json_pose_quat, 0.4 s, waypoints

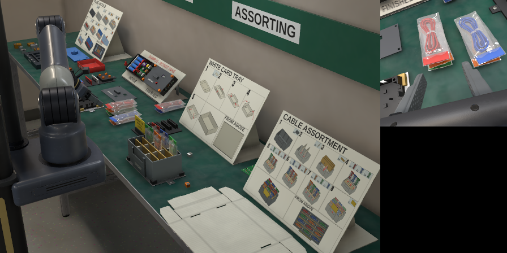R 376 542 83, 71 -5 -70, -5 -100 1, 58. Base. Camera -359 -1503 1000, 45 78 -44, 86 -51 0
{"arm": {"position": [0.376, 0.542, 0.083], "rotation": [0.016, 0.921, -0.022, 0.388], "gripper": 0.058}, "base": [0.000, 0.000, 0.000]}

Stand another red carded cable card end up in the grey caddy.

{"arm": {"position": [0.381, 0.549, 0.078], "rotation": [0.012, 0.914, -0.024, 0.404]}}
